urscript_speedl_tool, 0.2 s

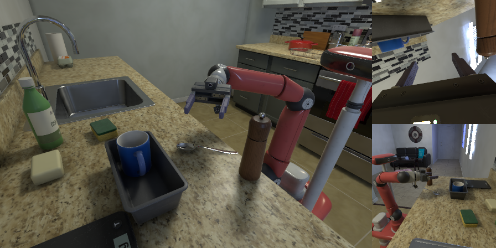R 49 224 463, -29 16 -94, 95 -1 -30, 82. Camera 1279, 0 49 87, 100 0 0

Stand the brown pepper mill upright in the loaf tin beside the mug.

speedl(in_tool([0.003, 0.217, -0.069, -0.14, -0.12, -0.01]), a=5)
rq_move(66)
